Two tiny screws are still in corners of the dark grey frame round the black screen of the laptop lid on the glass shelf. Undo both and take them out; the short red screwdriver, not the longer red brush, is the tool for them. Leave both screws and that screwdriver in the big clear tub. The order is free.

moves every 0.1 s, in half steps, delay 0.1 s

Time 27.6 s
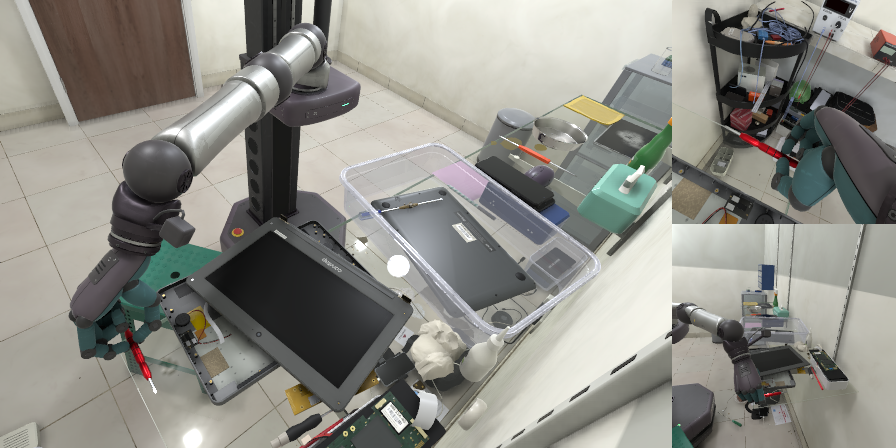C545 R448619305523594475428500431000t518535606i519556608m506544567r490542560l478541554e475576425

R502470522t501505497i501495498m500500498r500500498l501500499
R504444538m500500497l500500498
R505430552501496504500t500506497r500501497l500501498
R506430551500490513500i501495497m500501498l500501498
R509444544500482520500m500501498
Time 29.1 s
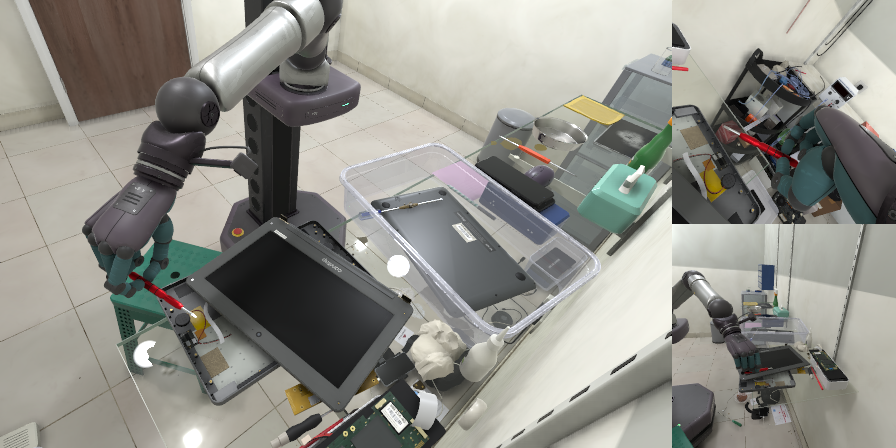C545 R450601318490596475470474408000t518536606i519556608m506545563r490543557l478542551e495543436

R508484514500466536500e492466522
R508484514499466534500e483466523
R508486514499464534500e472464526
R508484514497464535500
R509484515497464535500
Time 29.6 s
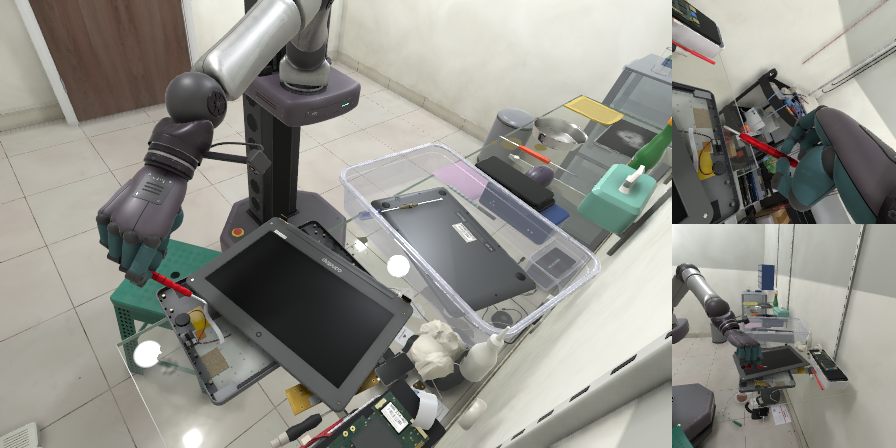C545 R452599320474592470500469405000t518536606i519556608m506545563r490543557l478542551e493536441

R509484515497466535500
R508486517499466534500
R508486514499466534500
R507486515499464534500
R508484514497464535500
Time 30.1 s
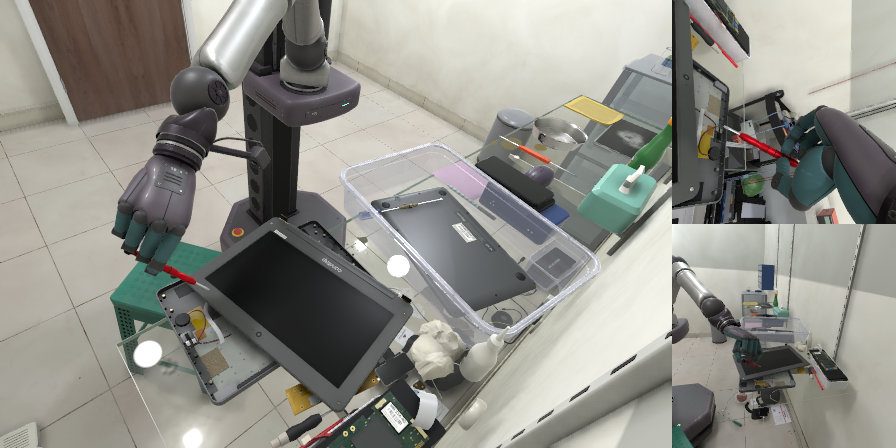C545 R453596322461583460530471409000t518536606i519556608m506545563r490543557l478542551e483529447

R507484515497464535500
R507484515497466535500
R507486515497466535500
R507486515499466534500
R507484515499466534500
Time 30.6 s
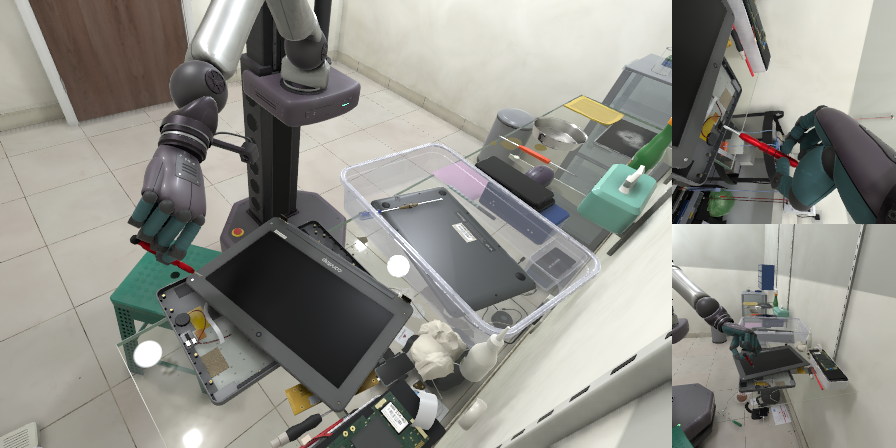C545 R454593324453571448557480420000t518536606i519556608m506545563r490543557l478542551e470526452

R507484515499464534500i501494496r499501499
R505484516497464535500t501505498i501494497
R504486515497466535500
R504492515497468532500t501507497i502493496
R504502512499472528500t500506498i501495497
